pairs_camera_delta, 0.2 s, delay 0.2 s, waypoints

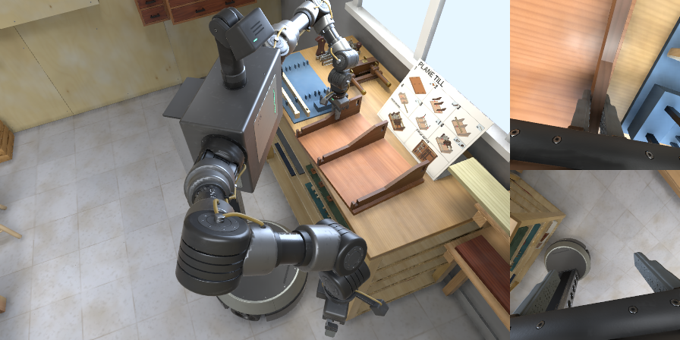R 188 324 839, 9 61 79, -30 77 -56, 110. L 368 -250 1617, 10 61 79, -42 -69 59, 14. Base. Camera 1216, -9 -61 -79

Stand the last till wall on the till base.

R: position x=-1 y=+1 z=-1 rotation rx=+0.0 ry=+0.1 rz=+0.0 | L: position x=-8 y=+2 z=-2 rotation rx=-0.2 ry=-1.1 rz=-0.5 grip=-14 | base forward=+0 left=+0 turn_left=+0.0
